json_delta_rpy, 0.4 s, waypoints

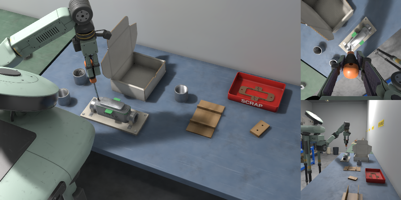R 569 72 240, 0 0 -100, -70 -71 1, 31. Base. Camera -342 -640 1249, 61 32 -72, 43 -90 -5

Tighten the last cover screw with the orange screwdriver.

{"arm": {"position": {"x": 1.2, "y": -0.9, "z": -0.1}, "rotation": {"roll": 0.0, "pitch": -0.1, "yaw": 53.2}, "grip": 0.00}, "base": {"forward": 0.0, "left": 0.1, "turn_left": 0.0}}
